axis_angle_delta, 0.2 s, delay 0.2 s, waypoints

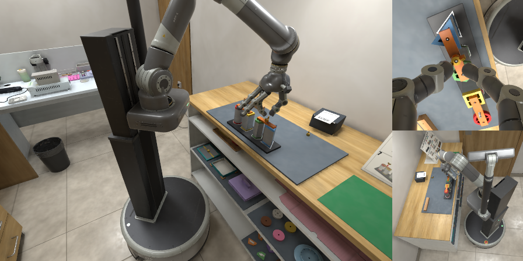R 532 84 180, -1 -2 -100, -95 -32 2, 11, tips 0 -18 176, 30 123 158, 0 16 178, -30 121 160. Base. Camera 406 -704 605, -20 79 -58, 97 23 -2

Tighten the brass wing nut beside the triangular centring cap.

position: 0.0 0.0 0.1; rotation: 0.01 0.01 1.00 26.5; gripper: 1.1; thumb: 0.0 0.0 0.0; index: 0.0 0.1 -0.1; middle: 0.0 0.0 0.0; ring: 0.0 0.5 -0.4
base: 0.0 0.0 0.0
